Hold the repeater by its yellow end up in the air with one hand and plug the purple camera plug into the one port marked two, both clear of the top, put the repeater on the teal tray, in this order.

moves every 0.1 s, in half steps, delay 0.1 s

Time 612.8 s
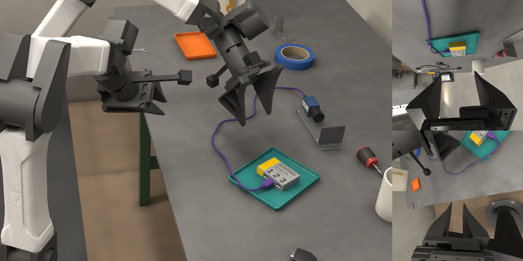C537 R498688515526582552489556418025 L548701531552560439578496563075

hold
hold
hold
hold
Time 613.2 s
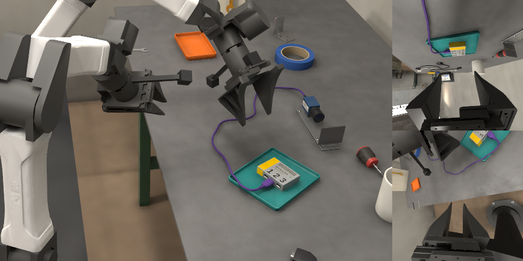C537 R498688515526582552489556418025 L548701531552560439578496563075

hold
hold
hold
hold
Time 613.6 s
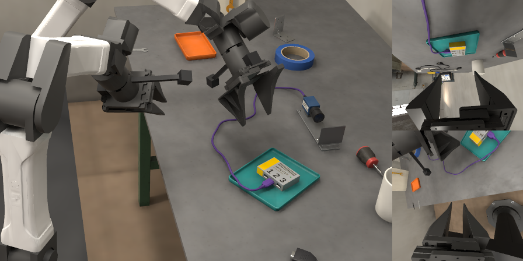C537 R498688515526582552489556418025 L548701531552560439578496563075

hold
hold
hold
hold
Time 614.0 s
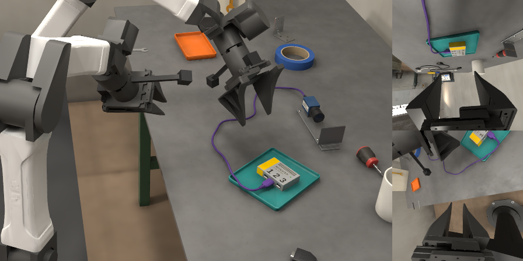C537 R498688515526582552489556418025 L548701531552560439578496563075

done
